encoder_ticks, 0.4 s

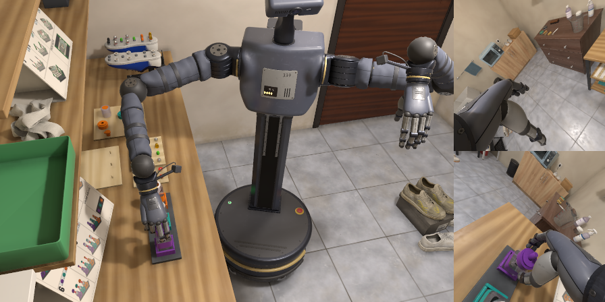R joints 76 60 -92 84 87 -39 -4, 611 -327 120, -1 0 -100, 88 47 -1, 54, tips 15 12 125, 23 81 125, 6 81 126, -10 40 66, -21 40 59. L joints 113 79 -68 118 91 -98 39, 421 354 471, 0 0 -100, -100 0 0, 96, tips 15 12 123, 21 -106 124, 4 -106 125, -13 -107 122, -28 -104 102. Torso joints 741. Base. Camera 1352 -10 1184, -73 -10 -68, -15 99 1
2911,2728,1003,3007,3037,1606,1999,54,15,12,125,23,81,125,6,81,126,-10,40,66,-21,40,59,3332,2948,1270,3393,3087,932,2489,96,15,12,123,21,-106,124,4,-106,125,-13,-107,122,-28,-104,102,741,0,0,2048

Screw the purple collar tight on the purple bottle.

2816,2654,1193,2822,3289,1388,1414,54,15,12,125,23,81,125,6,81,126,-10,40,65,-21,39,60,3334,2946,1271,3391,3088,930,2488,96,15,12,123,21,-106,124,4,-106,125,-13,-107,122,-28,-104,102,740,0,0,2048
